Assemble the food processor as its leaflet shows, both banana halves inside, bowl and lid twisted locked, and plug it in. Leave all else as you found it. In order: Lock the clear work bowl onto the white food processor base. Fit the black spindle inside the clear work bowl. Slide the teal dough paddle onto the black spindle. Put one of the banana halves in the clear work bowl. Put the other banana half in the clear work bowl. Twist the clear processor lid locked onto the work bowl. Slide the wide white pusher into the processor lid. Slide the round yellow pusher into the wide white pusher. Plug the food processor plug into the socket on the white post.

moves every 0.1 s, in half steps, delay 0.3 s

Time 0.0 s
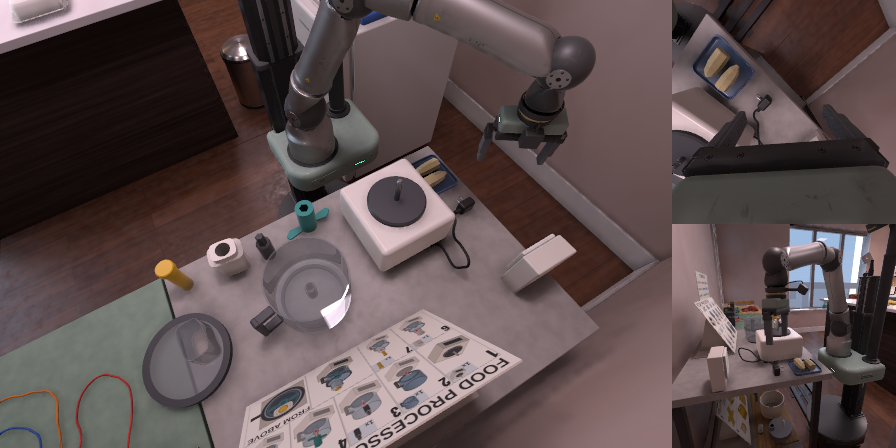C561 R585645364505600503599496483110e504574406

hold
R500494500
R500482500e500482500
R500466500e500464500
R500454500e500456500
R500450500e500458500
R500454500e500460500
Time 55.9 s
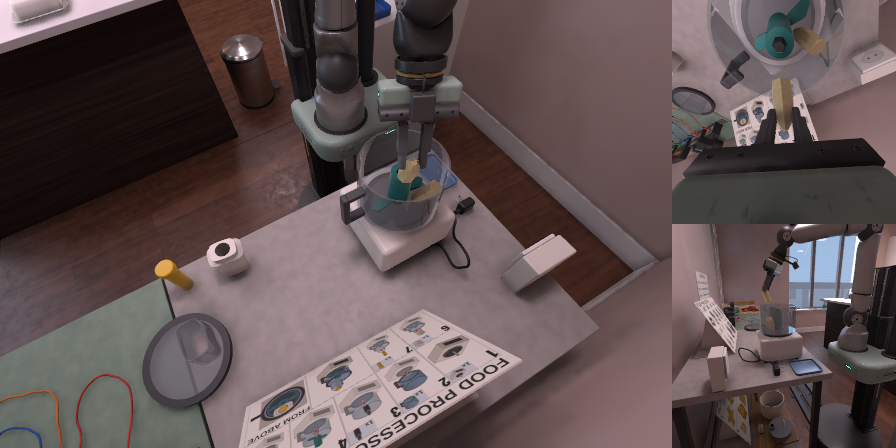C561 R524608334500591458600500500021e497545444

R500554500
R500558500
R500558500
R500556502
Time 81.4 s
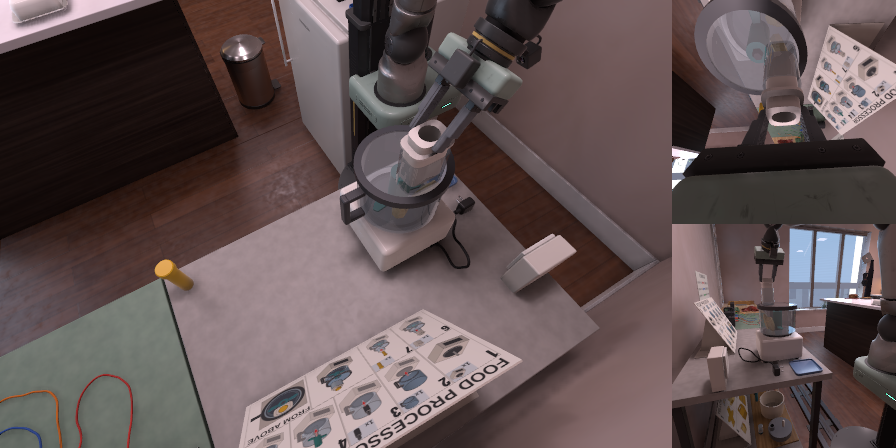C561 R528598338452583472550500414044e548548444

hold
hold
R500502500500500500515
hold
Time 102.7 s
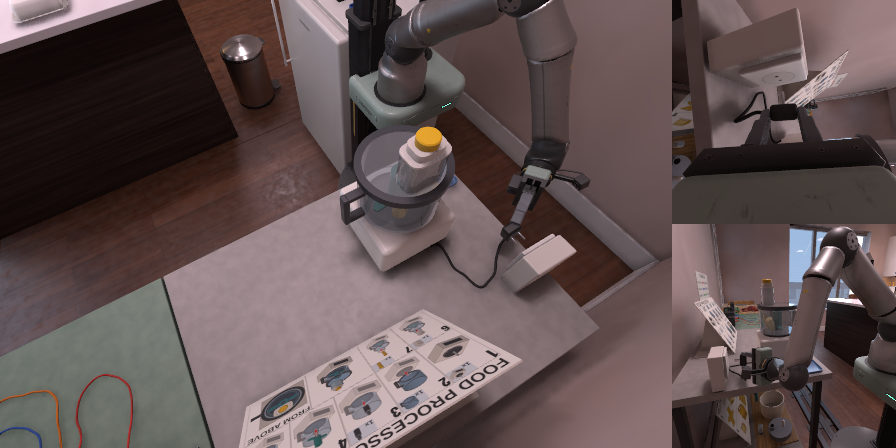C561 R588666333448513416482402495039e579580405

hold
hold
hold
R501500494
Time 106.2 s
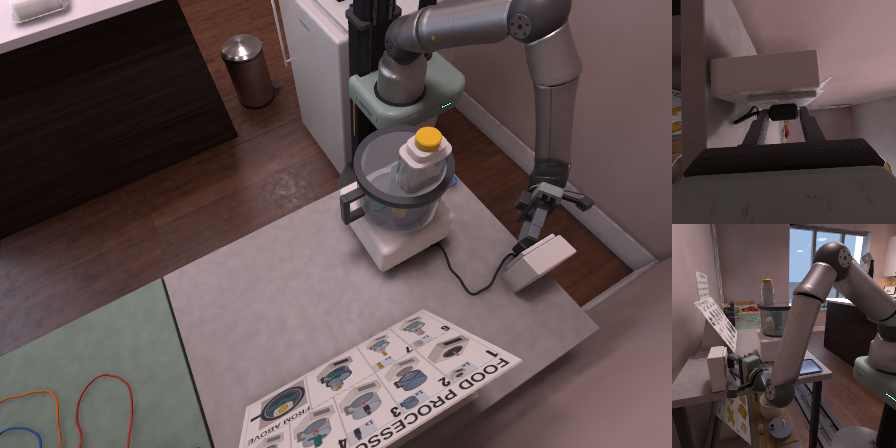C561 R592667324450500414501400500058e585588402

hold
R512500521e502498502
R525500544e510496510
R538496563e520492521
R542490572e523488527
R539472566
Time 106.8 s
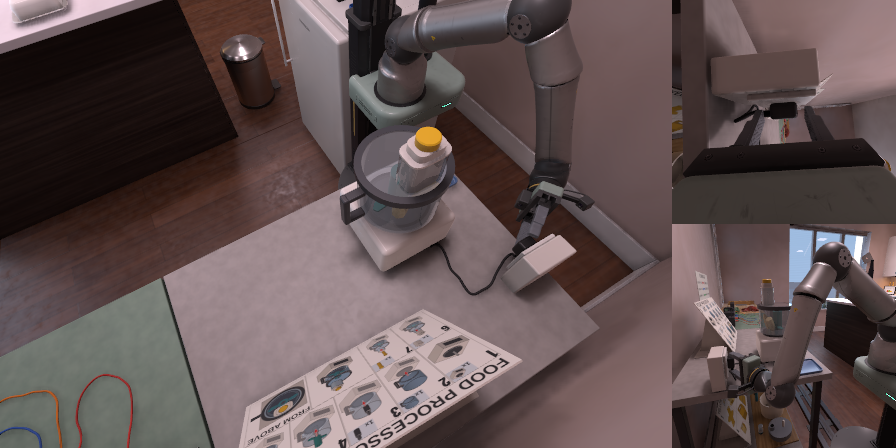C561 R593667326449500414500400500058e585588402

R528456549
R518454532
R514462521
R508478512
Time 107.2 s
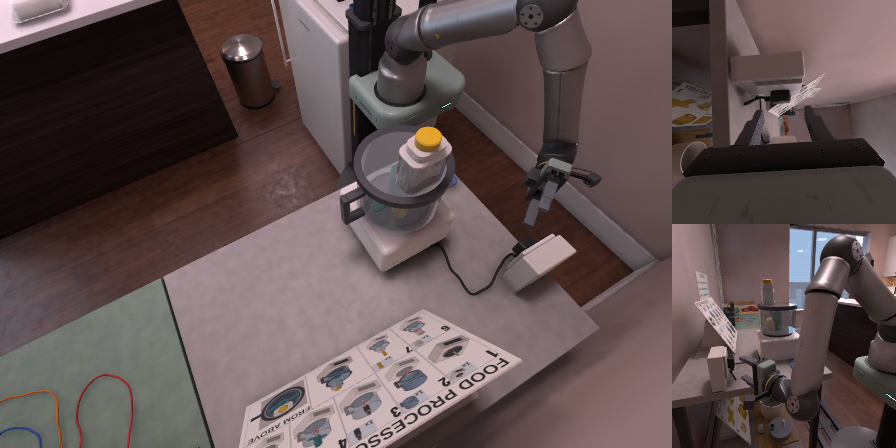C561 R602663340450500414500400500058e589585408

R501492504
hold
hold
hold
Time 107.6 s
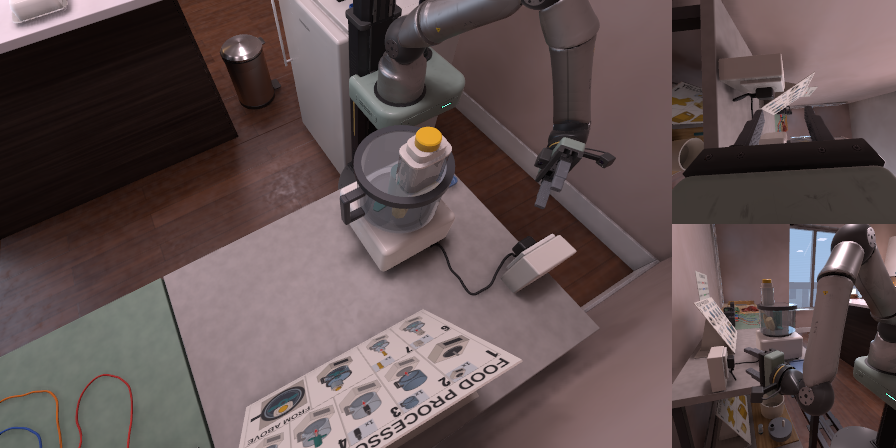C561 R605656346449500414500400500058e589579413

hold
hold
hold
hold
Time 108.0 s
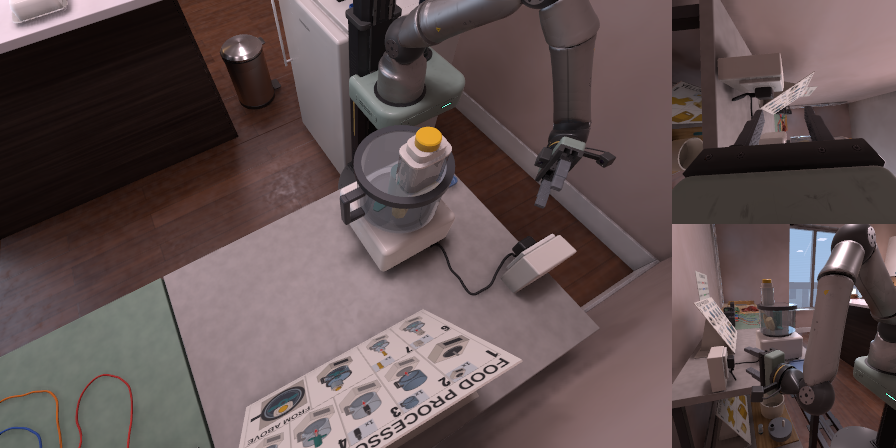C561 R605655346449500414500400500058e589579413

hold
hold
hold
hold
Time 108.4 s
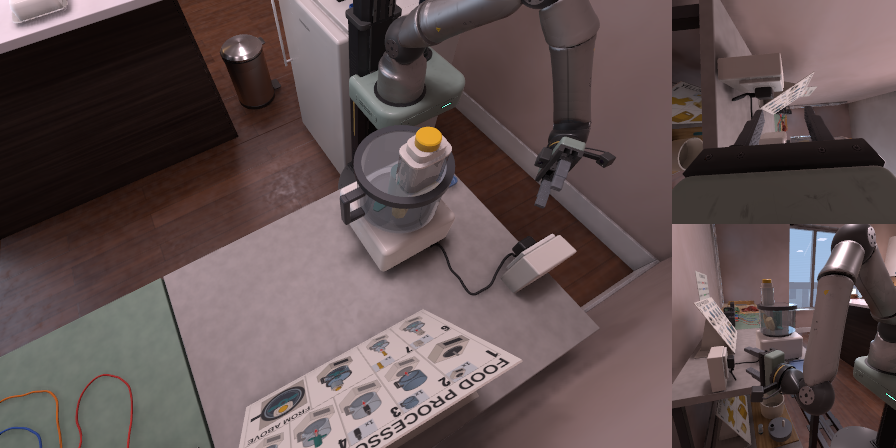C561 R605655346449500414500400500058e589579413

done
